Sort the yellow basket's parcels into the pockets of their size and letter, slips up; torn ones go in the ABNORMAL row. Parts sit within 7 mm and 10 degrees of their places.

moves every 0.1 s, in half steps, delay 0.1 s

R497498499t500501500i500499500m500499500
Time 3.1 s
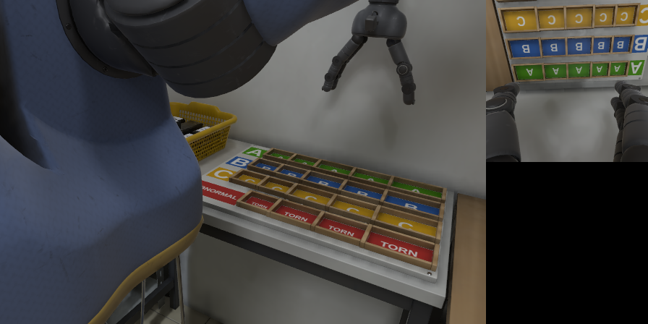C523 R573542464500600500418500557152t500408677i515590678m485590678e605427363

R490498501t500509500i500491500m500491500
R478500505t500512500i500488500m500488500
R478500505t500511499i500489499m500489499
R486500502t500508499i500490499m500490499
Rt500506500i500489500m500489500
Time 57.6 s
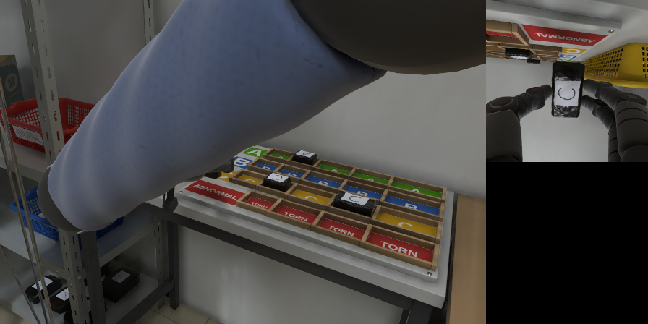C523 R486573431534525591406499535047t500464676i515534678m485534678e517486290

R557488486471470507500
R559490488473470506500
R560492485472470505500
R561492487471472503500
R563492487469472501500
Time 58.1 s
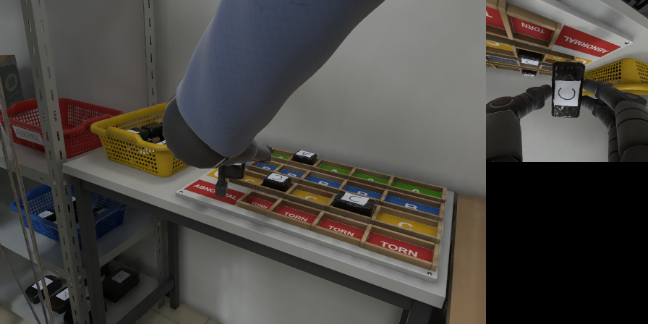C523 R500571428509548587401500511047t500464676i515534678m485534678e532450290

R561492487470472499500
R561492487470470499500
R561494487470470497500
R562492489471472494500
R562494491471472494500
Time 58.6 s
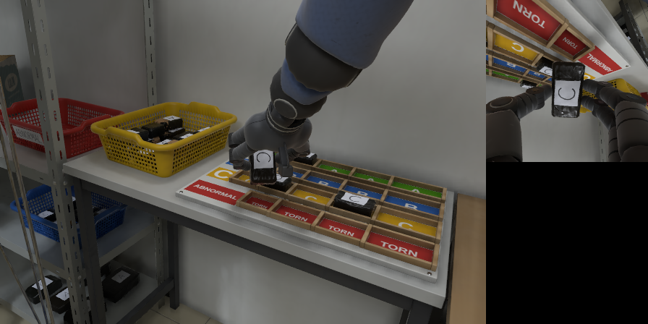C523 R515571425490569572401500485047t500464676i515534678m485534678e535430289

R562494491471472494500
R566494490472472492500
R568496489474472489500
R570498489476472489500
R574498489475470487500
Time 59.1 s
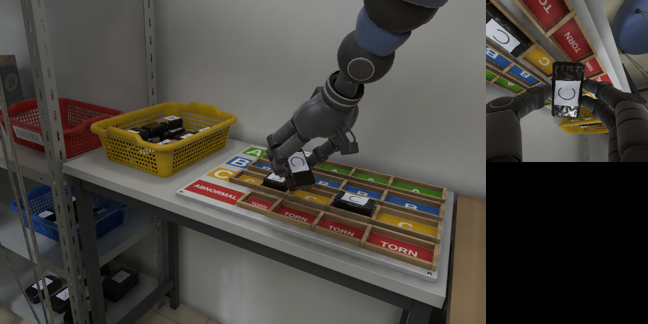C523 R532571421480584549408500461047t500464676i515534678m485534678e536431292

R576500489474470485500
R578502488476470484500
R577504486478470484500
R580502487478470484500e520546550
R580504487479470481500e518544551
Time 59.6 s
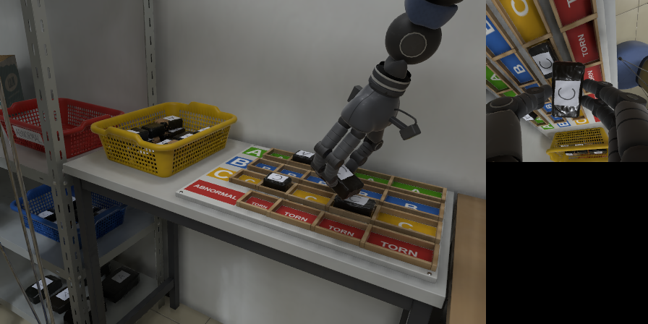C523 R552572416481595526421501438047t500464676i515534678m485534678e540442300

R582504487481470481500e518538551
R581506485481470479500e515538548
R581506485483472478500e514532544
R573512485485474478500e513524540
R563518488488476481500e511520534
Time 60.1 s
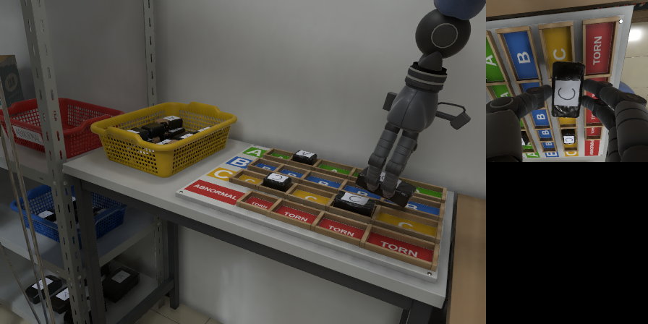C523 R574574412492599507440501420047t500464676i515534678m485534678e544450311

R540526494491484486500
R518528498496492493500
R503518501
R498504501
R497498499
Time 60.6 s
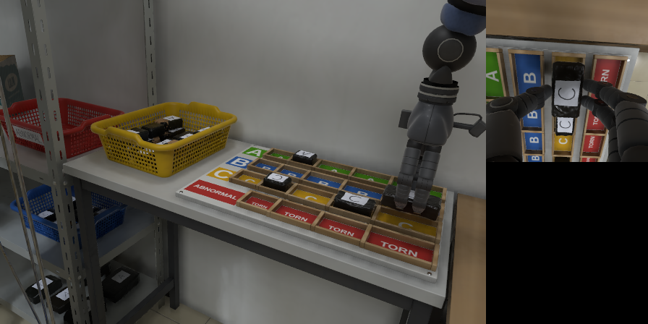C523 R584580410501600500451500413047t500464676i515534678m485534678e545454316

R497498499499500498500
hold
R498496501
hold
hold
hold
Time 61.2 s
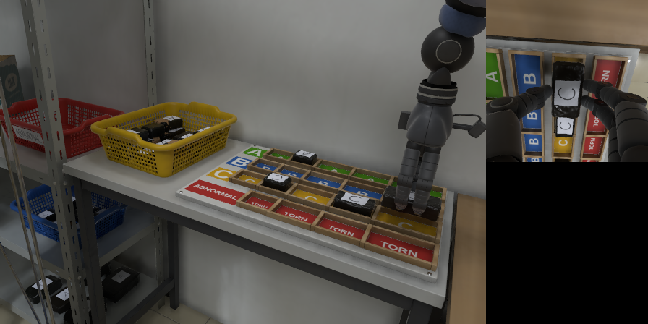C523 R584580410502600500451500413047t500464676i515534678m485534678e545454316

R496494501
hold
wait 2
R499512498
R499526496i500494498m500494499
R497532497
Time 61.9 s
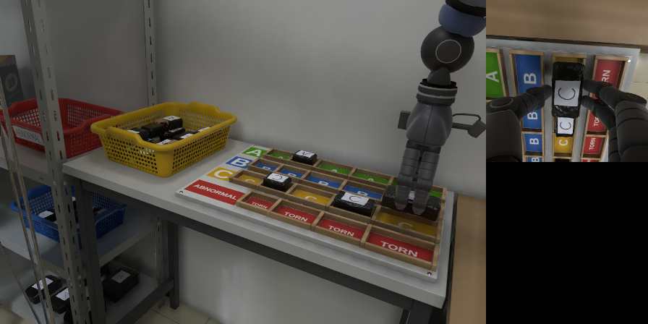C523 R584581410502600500451501413047t500464676i515534678m485534678e545454316

R497528499
R496522499
R496518499t500506498i500495499m500495499
R498510501t500502500i500498500m500498500
R498504501t500499500i500501500m500501500
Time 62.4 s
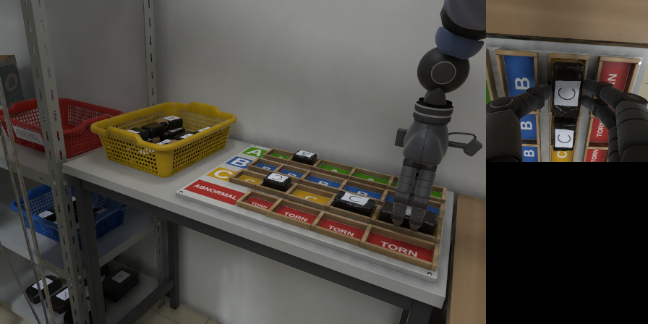C523 R584589409501600500451500413048t500464676i515534678m485534678e545458318

Rt500498500i500502500m500502500
Rt500497500i500503500m500503500
Ri500503500m500503500
Rt500498500i500502500
R497492499
R497478499
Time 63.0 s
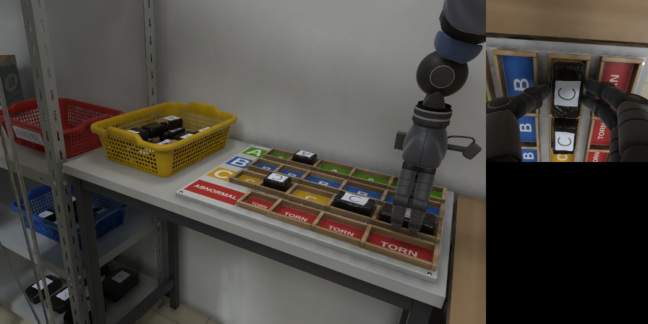C523 R584590410502600500451500413055t500461677i515538678m485538678e545458318

R494462502t500501500m500499500
R480448509502506499500t500504500i500498500m500497500
R460442519502514499500t500501500i500500501m500499500
R432454532504524501500t500503500i500497500m500497500
R413470544504530501500t500499500i500499500m500499500
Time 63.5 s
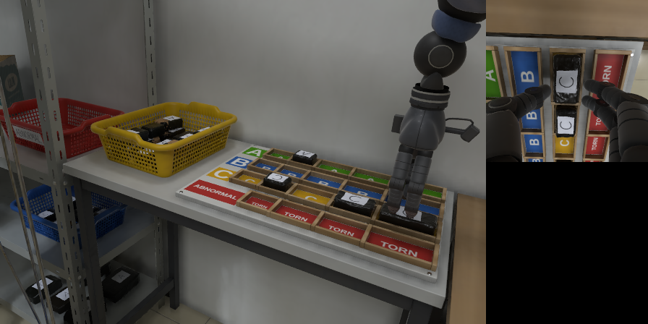C523 R581581411502600501447502415052t500462677i515538678m485537678e545454315

R402484548504532501500m500501500
R399486551504534501500t500499500m500501500
R400486548506534500500
R399486551506534500500
R400486550506534500500
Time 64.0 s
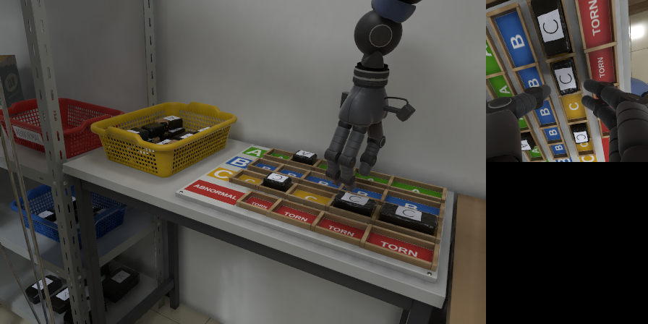C523 R557575424503600505425506434052t500462677i515537678m485537678e545457317

R399484551506534498500e504526532
R398486549504534499500
R400486550504534499500e507530550
R398488549504534499500e510526560
R402484550506534498500e508530565
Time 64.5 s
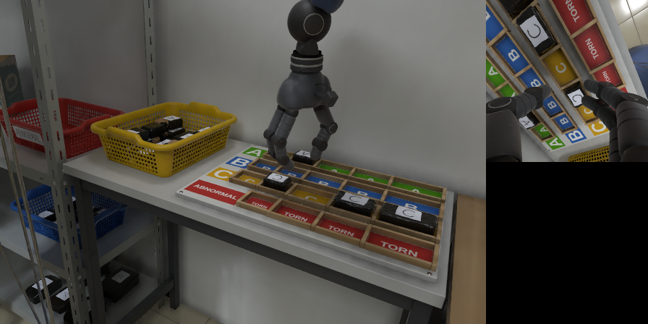C523 R531572437507599508409509461052t500462677i515537678m485537678e546465326

R411486545504530499500e503538564
R422488537501526497500e503538562
R429490533501524497500e509516568
R432490532501524497500e517492581
R436490531501522497500e523472585
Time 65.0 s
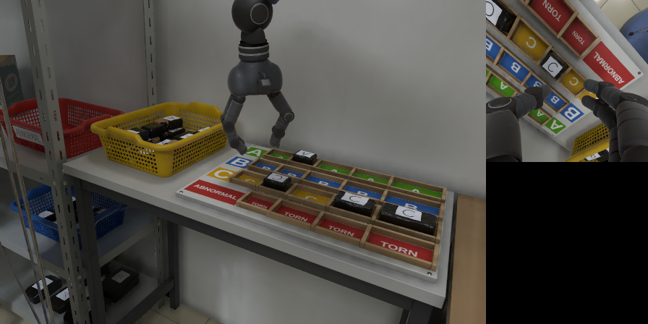C523 R510570448511599510402512486052t500462677i515537678m485537678e548473345

R437490532501520497500e522466591
R434490531501520497500e520460603
R432492532501522497500e516456617
R433492534501524497500e509452627
R431494534503524495500e500454639
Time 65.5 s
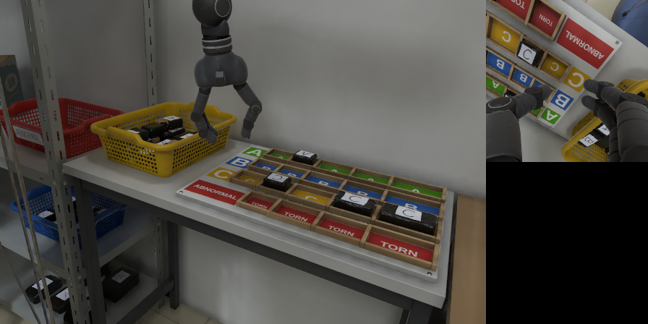C523 R494568456516598509401515506052t500462677i515537678m485537678e553464373

R429494535503524495500e489448650
R427496534501524496500e475446661
R429496533500524494500e464448664
R432498532502524493500e451450658
R434500531502524493500e442456648
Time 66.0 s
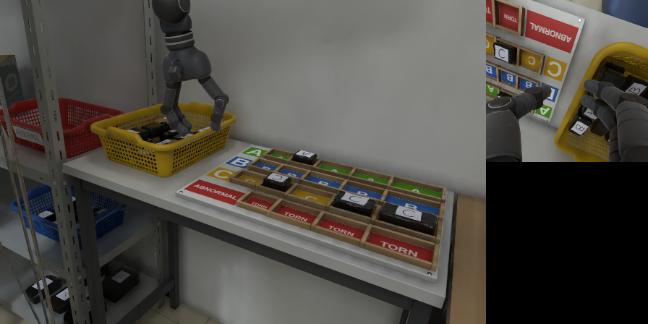C523 R476567465522597508406519527052t500462677i515537678m485537678e548452415

R434500531500524494500e429458646
R432500532500524492500e423462642
R440500529500520492500e423462623
R450500522500516494500e434460596
R469498514501510497500e455464558
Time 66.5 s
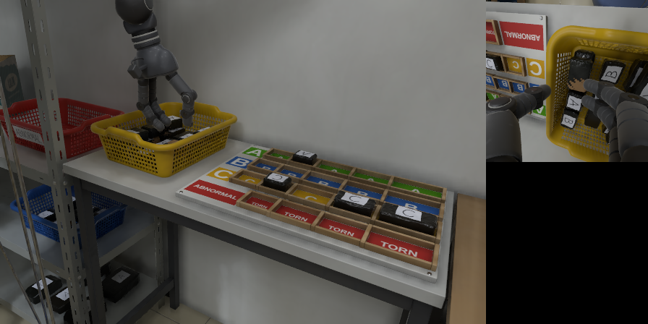C523 R460568473530595504415525546052t500462677i515537678m485537678e529441454

hold
R496496499498502501500
hold
R498498501500500500500
R496504501e502496499
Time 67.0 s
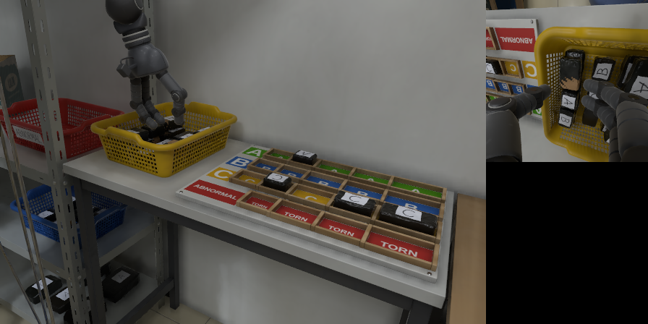C523 R457568475531595502418526550052t500462677i515537678m485537678e523436463

R497516499e493484511
R499530498e485484517
R501544497e481488521
R503548497e488498514
R501540497e495512504
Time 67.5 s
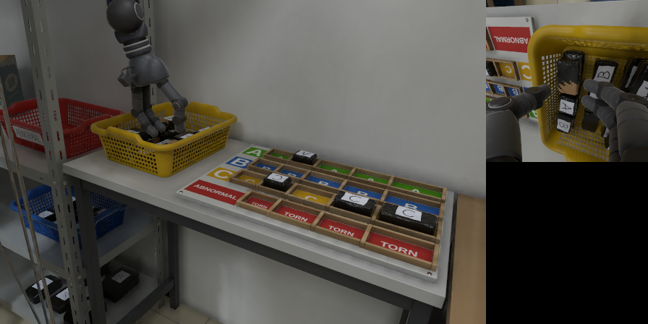C523 R457575475532595502418526550052t500462677i515537678m485537678e518433467

R499532498
R499524498
R494516502
R483508507
R483500507501498502500
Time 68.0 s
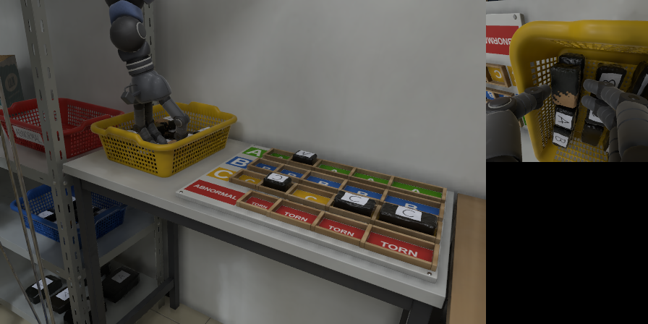C523 R458583475531595502418526550052t500462677i515537678m485537678e517438468

R499498503503498503500e530512470
R510500497505498509500e559512440
R505502496510496518500e580518408
R496500499512492524500e591530381
R491502499512492524500e591542369
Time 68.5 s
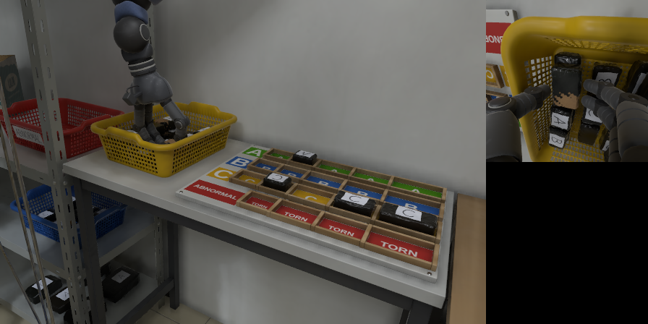C523 R457584476525597506415519549052t500462677i515537678m485537678e525440459

R492500500510494520500
R492498500509496514500
R493498504507496508500t500508500i500492500m500492500
R494500502504498507500t500512500i500488500m500488500
Rt500512500i500488500m500488500
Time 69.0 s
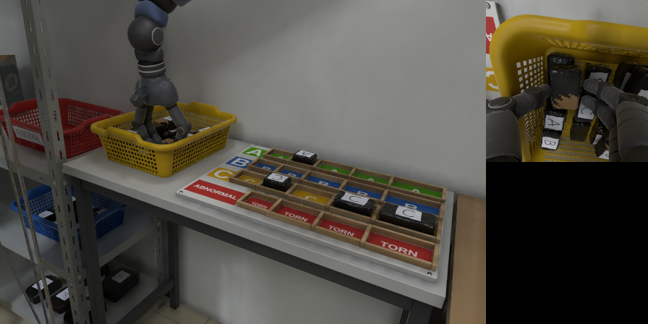C523 R455585476510598515411502546049t500463677i515535678m485535678e539446438

Rt500501499i500500499m500499499
Rt500503498i500499498m500498498
Rm500498498
hold
hold
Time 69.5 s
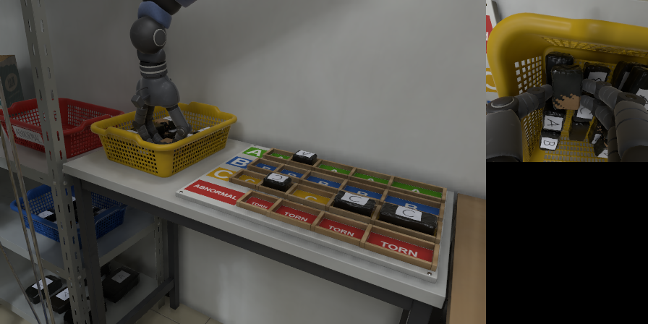C523 R455585476508598515411500545045t500466677i515533678m485533678e540447435

hold
R495500497
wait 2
R497498499
hold
R497496499
R497482499
R497460499
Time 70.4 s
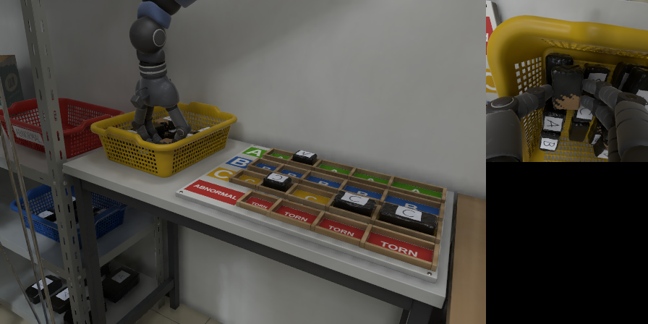C523 R455585476508598515411500545045t500466676i515533678m485534678e540447435

R497430499500506500500
R499408498499512503500e511430496
R510412484488514508500e520424477
R523428468477514514500e534432447
R534456456468510518500e537454430
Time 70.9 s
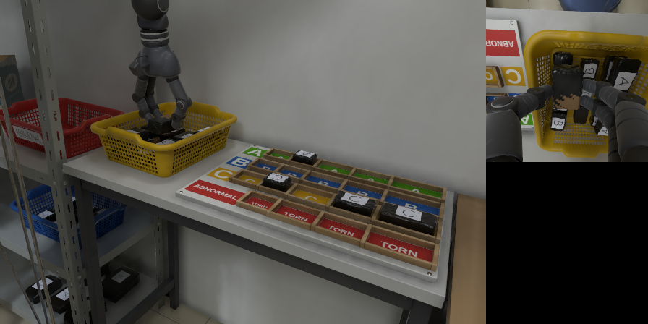C523 R457566473505599510415499552045t500466676i515533678m485534678e543434434

R539478450467504521500e533470427
R539490450465498522500
R537494451465496522500
R535496451465496522500
R536498453465496522500
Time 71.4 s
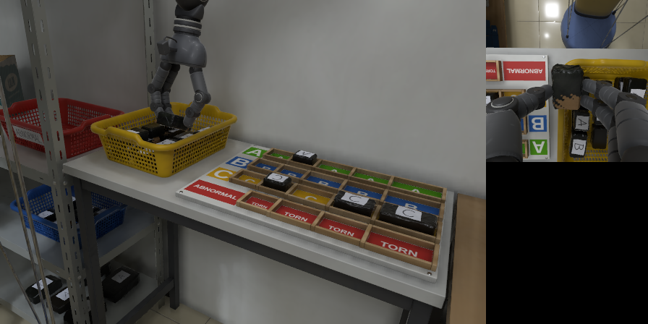C523 R466562460487597481415499553045t500466676i515533678m485534678e550426419

R537502451463496522500
R537506451465498522500e503508495
R536510449465496522500
R537512451464496520500
R533520452464496520500
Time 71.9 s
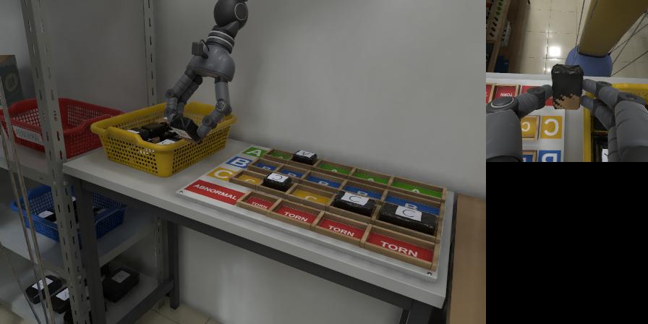C523 R476563446470583452414498551045t500466676i515533678m485534678e552427414

R530528457464496520500
R523544468464498518500
R514560479466498517500e453568590
R505570490469498516500e438562610
R501566497476498512500e434554609
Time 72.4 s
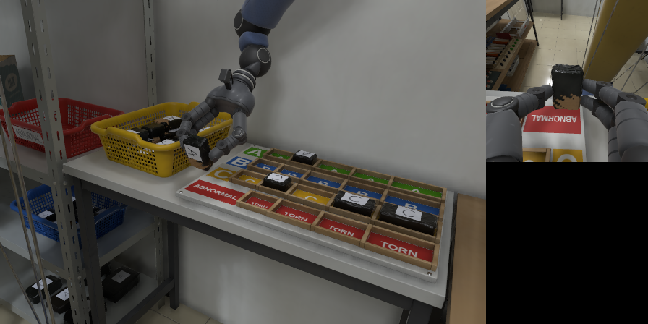C523 R483574437459557429413498550045t500466676i515533678m485534678e546439427

R498552501485498507500
R497536499
R499520496
hold
hold
